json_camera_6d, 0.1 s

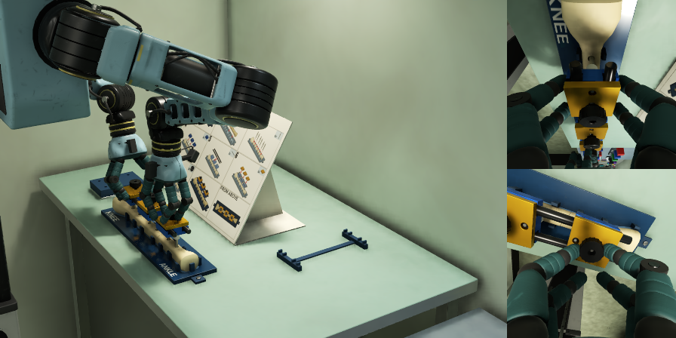R -185 94 1606, -5 95 31, 78 23 -59, 21, tips 18 -18 131, 19 19 131, -19 13 129, -19 -13 129. L -274 53 1778, 19 98 8, 85 -20 49, 47, tips 19 32 131, 19 -31 130, -19 -31 130, -19 32 131. Base. Camera 795, 0 -93 -37
{"right": {"position": [-0.185, 0.094, 1.606], "rotation": [0.628, -0.211, 0.749, 0.776, 0.232, -0.586], "gripper": 0.021, "thumb": [0.018, -0.018, 0.131], "index": [0.019, 0.019, 0.131], "middle": [-0.019, 0.013, 0.129], "ring": [-0.019, -0.013, 0.129]}, "left": {"position": [-0.274, 0.053, 1.778], "rotation": [-0.493, 0.019, 0.870, 0.849, -0.205, 0.486], "gripper": 0.047, "thumb": [0.019, 0.032, 0.131], "index": [0.019, -0.031, 0.130], "middle": [-0.019, -0.031, 0.130], "ring": [-0.019, 0.032, 0.131]}, "base": [0.000, 0.000, 0.000]}

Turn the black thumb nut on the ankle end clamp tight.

{"right": {"position": [-0.191, 0.092, 1.614], "rotation": [0.958, -0.025, 0.284, 0.274, 0.356, -0.893], "gripper": 0.006, "thumb": [0.018, -0.012, 0.129], "index": [0.019, 0.011, 0.129], "middle": [-0.019, 0.014, 0.129], "ring": [-0.019, -0.014, 0.129]}, "left": {"position": [-0.274, 0.053, 1.778], "rotation": [-0.493, 0.018, 0.870, 0.849, -0.205, 0.486], "gripper": 0.031, "thumb": [0.019, 0.022, 0.129], "index": [0.019, -0.015, 0.127], "middle": [-0.019, -0.015, 0.126], "ring": [-0.019, 0.015, 0.127]}, "base": [0.000, 0.000, 0.000]}
